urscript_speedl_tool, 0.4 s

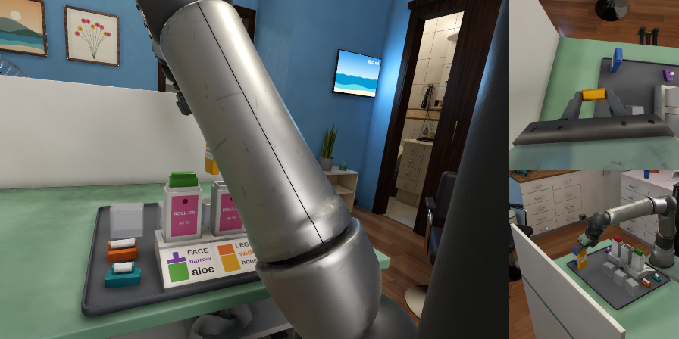R -106 75 742, 42 84 34, 62 0 -79, 45. Base. Camera 277, 2 22 98, 100 -9 0

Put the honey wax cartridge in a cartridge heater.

speedl(in_tool([-0.016, 0.126, -0.070, 0.39, 0.00, -0.59]), a=5)
rq_move(169)
set_base([0.000, 0.000, 0.000])
